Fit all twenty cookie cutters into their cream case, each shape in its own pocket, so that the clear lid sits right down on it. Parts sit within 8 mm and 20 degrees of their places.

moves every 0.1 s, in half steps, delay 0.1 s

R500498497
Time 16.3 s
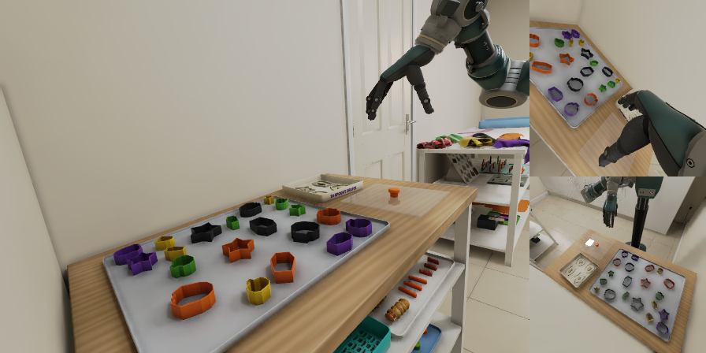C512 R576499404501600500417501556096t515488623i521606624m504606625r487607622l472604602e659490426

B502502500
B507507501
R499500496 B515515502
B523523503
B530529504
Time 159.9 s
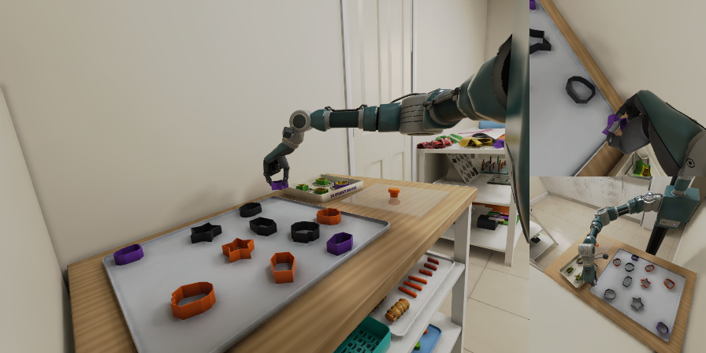C512 R506547468500600500411500546019t515522624i515569625m507545562r490543555l478542551e599503416

R574496580502524500500
R562498566502520498500
R547498548500514498500
R533498531500510500500
R517500516
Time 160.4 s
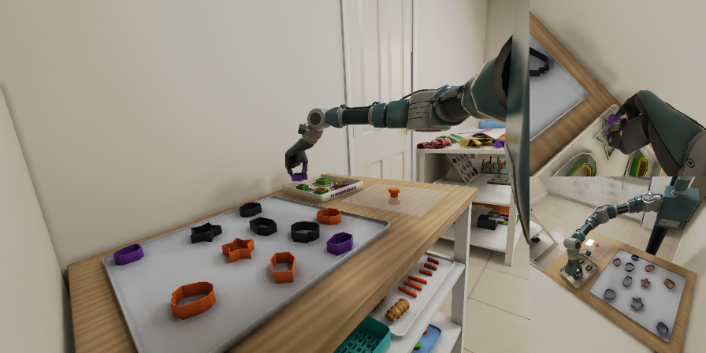C512 R525547488500600499422500562019t515522624i515569625m507545562r490543555l478542551e602501416

R507504505502502498500
R502508498
R501514496
R501516496
R499514496
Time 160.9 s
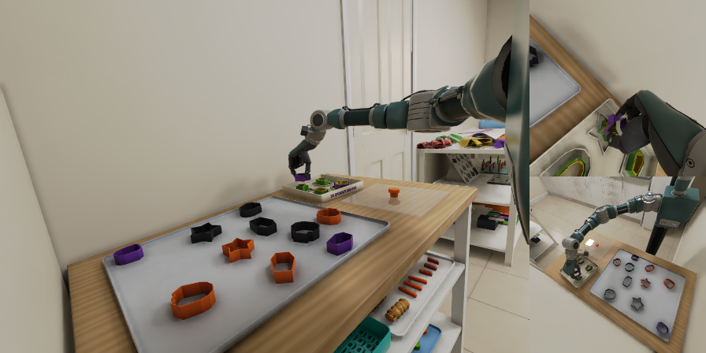C512 R528549491500600500423500564019t515522624i515569625m507545562r490543555l478542551e602502416

R499510496
R501506496
hold
R500498498500500502500
hold
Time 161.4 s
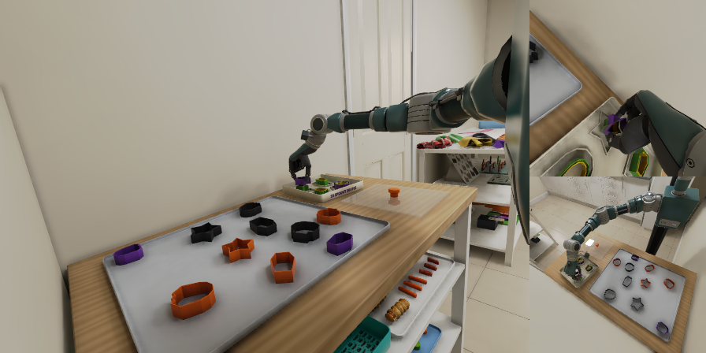C512 R528552491500600500423500564019t515522624i515569625m507545562r490543555l478542551e602503415

hold
hold
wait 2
R499496494
hold
R501496496
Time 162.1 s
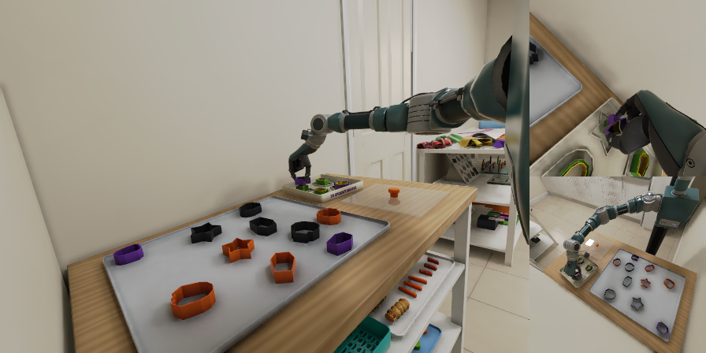C512 R527552491500600500423500564019t515522624i515569625m507545562r490543555l478542551e602503415

hold
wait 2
R498500500502502500500
R495502503502504500500
R496506501
R498508498
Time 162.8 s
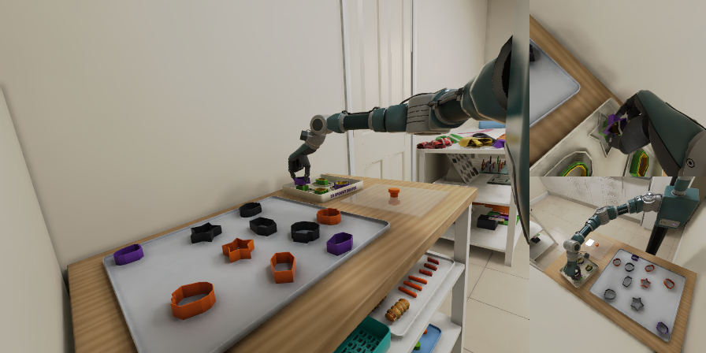C512 R527552492499600500424499565019t515522624i515569625m507545562r490543555l478542551e602503415

R501508496
R501508496
R501508496
R501508496
R501508496500502500500
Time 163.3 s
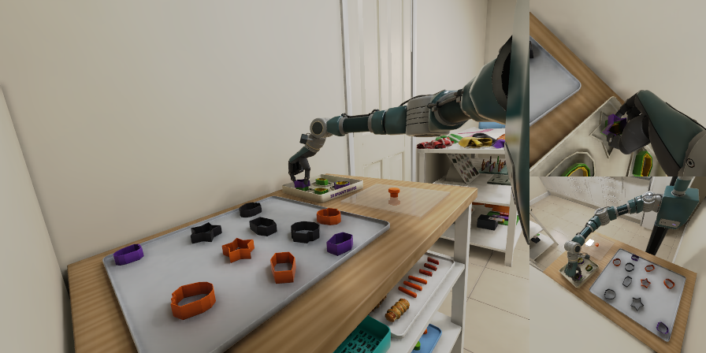C512 R527555492499600500424499565019t515522624i515569625m507545562r490543555l478542551e601504415

R501508496
R501508496
R501508496
R501508496
R501506496
